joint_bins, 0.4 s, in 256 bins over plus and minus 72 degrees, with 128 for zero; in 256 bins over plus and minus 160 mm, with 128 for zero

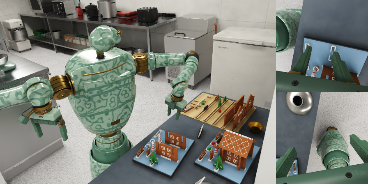R joints 152 80 -117 126 159 -131 144, 361 -361 322, 0 0 -100, -76 -65 0, 110. L joints 97 69 -97 130 125 -103 23, 349 273 137, -19 -5 -98, 92 33 -20, 42. Torso joints 257. Base. Camera 1183 -416 871, -77 44 -47, 53 84 -9

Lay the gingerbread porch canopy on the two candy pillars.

128 128 128 128 128 128 128 255 117 165 131 130 118 140 81 97 128 128 128 128
